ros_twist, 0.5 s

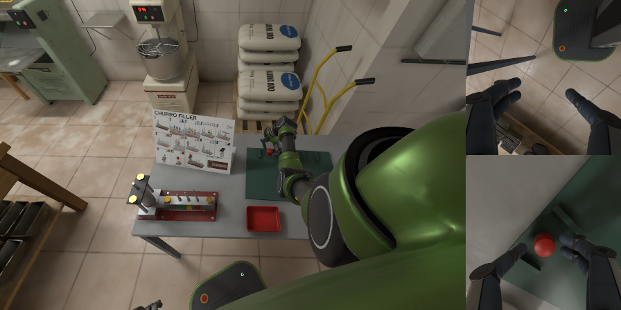R 578 -527 863, -8 -2 -100, -96 -28 8, 51, tips 0 -35 145, 12 33 147, -12 34 147. L 139 216 892, 27 -2 -96, -96 7 -27, 70, tips 0 44 145, 12 -43 147, -12 -43 147. Base. Head -28 54. Camera 96 -36 1731, 51 -27 -81, -47 -88 0

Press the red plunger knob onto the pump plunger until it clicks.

right_twist: {linear: {x: 0.000, y: -0.001, z: -0.002}, angular: {x: 0.00, y: 0.00, z: 0.00}}
right_gripper: {position: 0.042}
right_thumb: {thumb_x: 0.000, thumb_y: 0.009, thumb_z: 0.000}
right_index: {index_x: 0.000, index_y: -0.011, index_z: 0.000}
right_middle: {middle_x: 0.000, middle_y: -0.011, middle_z: 0.000}
left_twist: {linear: {x: 0.000, y: 0.000, z: 0.000}, angular: {x: 0.00, y: 0.00, z: 0.00}}
left_gripper: {position: 0.070}
left_thumb: {thumb_x: 0.000, thumb_y: 0.000, thumb_z: 0.000}
left_index: {index_x: 0.000, index_y: 0.000, index_z: 0.000}
left_middle: {middle_x: 0.000, middle_y: 0.000, middle_z: 0.000}
cmd_vel: {linear: {x: 0.000, y: 0.000}, angular: {z: 0.000}}
head: {pan: 0.00, tilt: 0.00}
